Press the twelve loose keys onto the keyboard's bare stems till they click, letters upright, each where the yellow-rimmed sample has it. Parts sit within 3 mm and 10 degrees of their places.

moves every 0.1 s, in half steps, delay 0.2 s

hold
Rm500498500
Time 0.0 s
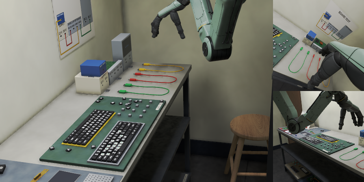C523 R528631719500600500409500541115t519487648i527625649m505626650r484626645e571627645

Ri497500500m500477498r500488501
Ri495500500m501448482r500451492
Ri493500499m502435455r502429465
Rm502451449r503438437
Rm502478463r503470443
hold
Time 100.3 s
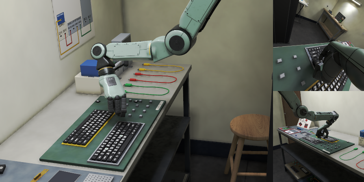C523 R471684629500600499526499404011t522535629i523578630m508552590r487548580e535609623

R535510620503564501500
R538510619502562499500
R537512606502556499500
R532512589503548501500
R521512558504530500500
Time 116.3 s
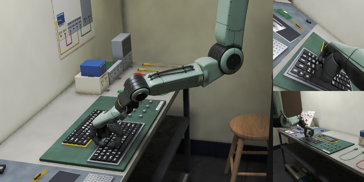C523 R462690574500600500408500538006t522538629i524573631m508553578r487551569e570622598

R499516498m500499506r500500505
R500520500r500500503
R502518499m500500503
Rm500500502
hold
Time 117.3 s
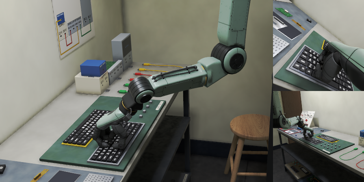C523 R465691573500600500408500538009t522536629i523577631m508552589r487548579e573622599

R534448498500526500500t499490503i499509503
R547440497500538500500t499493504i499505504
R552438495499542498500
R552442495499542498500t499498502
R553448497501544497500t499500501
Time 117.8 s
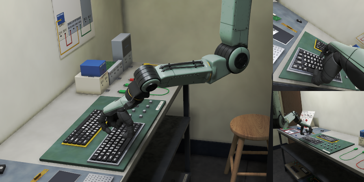C523 R473677573499600500419499559033t521521633i521593634m508552589r487548580e576622600

R553452497501542497500i500499500
R546460495501538497500
R540470496501534497500
R525486498501522497500
R513500499500510496500
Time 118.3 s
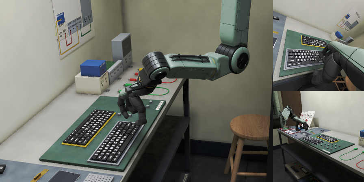C523 R487664572499600500447499585033t520520634i521593635m508552589r487548580e576622599

hold
R500502500499502498500
R500500500
hold
hold
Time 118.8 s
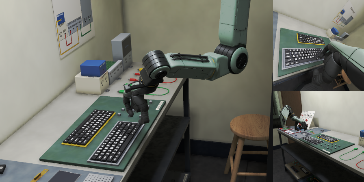C523 R489664571500600500454500589033t520520634i521593635m508552589r487548580e574622598

hold
hold
hold
hold
hold
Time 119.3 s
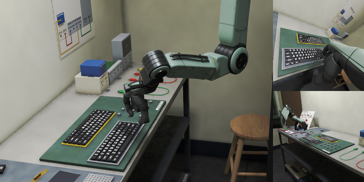C523 R489663572500600500454500589033t520520634i521593635m508552589r487548580e574622598

hold
hold
hold
hold
hold
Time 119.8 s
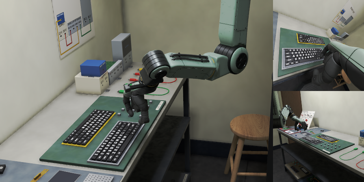C523 R489663572500600500454500589033t520520634i521593635m508552589r487548580e574622598

done
